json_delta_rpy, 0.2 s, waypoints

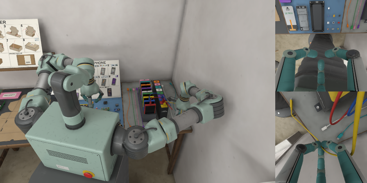R 518 -411 106, -1 0 -100, 76 -66 -1, 2, tips 0 -9 147, 8 4 146, -9 5 146. L 303 83 310, 0 0 -100, 74 -67 0, 22, tips 0 19 133, 16 -10 133, -16 -9 133. Base. Camera -322 -294 1002, 74 15 -66, 22 -98 2

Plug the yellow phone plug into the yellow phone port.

{"right": {"position": {"x": 3.6, "y": -3.8, "z": -8.8}, "rotation": {"roll": 0.0, "pitch": -0.2, "yaw": 0.0}, "grip": 0.00, "thumb": {"thumb_x": 0.0, "thumb_y": 0.3, "thumb_z": -0.1}, "index": {"index_x": -1.5, "index_y": -0.8, "index_z": -0.9}, "middle": {"middle_x": 1.4, "middle_y": -1.1, "middle_z": -0.9}}, "left": {"position": {"x": -0.2, "y": 0.0, "z": 0.0}, "rotation": {"roll": 0.0, "pitch": -0.1, "yaw": 0.0}, "index": {"index_x": 0.1, "index_y": 0.0, "index_z": -0.1}, "middle": {"middle_x": -0.1, "middle_y": 0.0, "middle_z": -0.1}}, "base": {"forward": 0.1, "left": 0.0, "turn_left": 0.0}}
